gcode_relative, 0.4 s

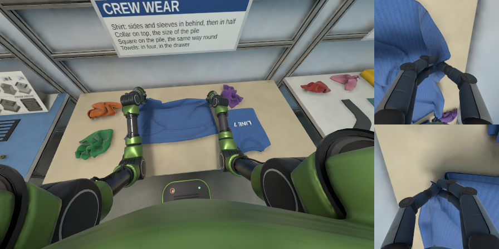R 719 -242 871, 41 1 -91, -90 -17 -41, 0, tips 0 -3 143, 12 8 146, -12 10 145. L 715 233 955, 41 0 -91, 90 -17 40, 0, tips 0 8 144, 12 -4 146, -12 -4 146. Base. Head -6 60. Camera 100 -7 1639, 49 -5 -87, -10 -100 0

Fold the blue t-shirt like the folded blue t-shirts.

T1 G91 G1 X13.6 Y-0.6 Z0.3
T2 G91 G1 X13.3 Y-0.6 Z0.2
M100 (base) -14.5 0.9 0.0
